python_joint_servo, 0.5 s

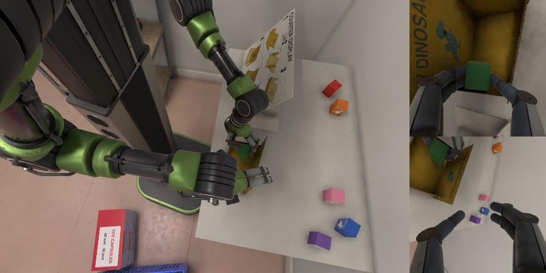R joints -9 -33 130 4 -88 -26, 354 -121 254, 63 44 -64, 52 37 77, 45, tips 0 -32 145, 12 30 147, -12 30 147. L joints -36 -19 96 16 -84 25, 312 32 77, 44 -22 -87, -89 1 -45, 37, tips 0 27 145, 12 -27 146, -12 -27 146. Torso joints 840. Base. Camera 255 -287 844, -12 37 -92, 94 35 2
right.servo_j([-0.160, -0.572, 2.270, 0.075, -1.538, -0.454])
right.gripper.move(0.045)
right.move_thumb(0.000, -0.032, 0.145)
right.move_index(0.012, 0.030, 0.147)
right.move_middle(-0.012, 0.030, 0.147)
left.servo_j([-0.622, -0.327, 1.680, 0.273, -1.458, 0.440])
left.gripper.move(0.037)
left.move_thumb(0.000, 0.027, 0.145)
left.move_index(0.012, -0.027, 0.146)
left.move_middle(-0.012, -0.027, 0.146)
torso.move(0.840)
base.move(0.000, 0.000, 0.000)

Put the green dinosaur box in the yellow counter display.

right.servo_j([-0.154, -0.573, 2.278, 0.077, -1.546, -0.460])
right.move_thumb(0.000, -0.031, 0.145)
left.servo_j([-0.616, -0.312, 1.637, 0.273, -1.433, 0.427])
left.gripper.move(0.022)
left.move_thumb(0.000, 0.019, 0.142)
left.move_index(0.012, -0.019, 0.144)
left.move_middle(-0.012, -0.019, 0.144)
